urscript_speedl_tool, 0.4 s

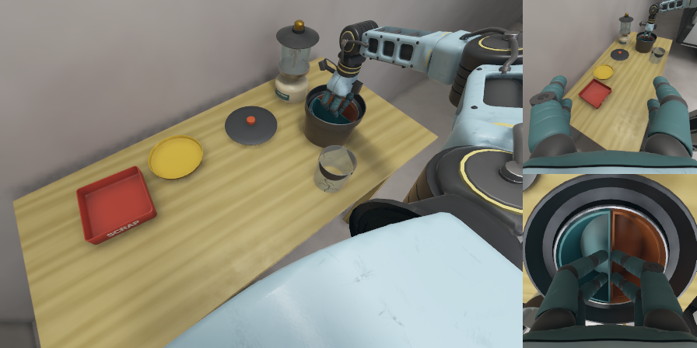R 228 536 575, -2 100 -1, 75 2 66, 2, tips 19 -9 131, 19 9 130, -19 8 131, -19 -10 131. L -399 183 15, 36 47 81, 90 5 -43, 112, tips 19 66 131, 19 -66 131, -19 -66 131, -19 66 131. Base. Head -35 58. Camera 633, 0 85 53, 100 0 0

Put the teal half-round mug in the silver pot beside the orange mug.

speedl(in_tool([0.002, -0.009, 0.022, 0.00, 0.00, 0.00]), a=5) # right
rq_move(219) # right
set_thumb([0.000, -0.018, 0.001]) # right
set_index([0.000, 0.019, 0.001]) # right
set_middle([0.000, 0.023, 0.001]) # right
set_ring([0.000, -0.013, 0.000]) # right
speedl(in_tool([0.000, -0.001, 0.001, 0.00, 0.00, 0.00]), a=5) # left
rq_move(0) # left
set_thumb([0.000, 0.000, 0.000]) # left
set_index([0.000, 0.000, 0.000]) # left
set_middle([0.000, 0.000, 0.000]) # left
set_ring([0.000, 0.000, 0.000]) # left
set_base([0.000, 0.000, 0.000])
set_head([0.00, 0.00])
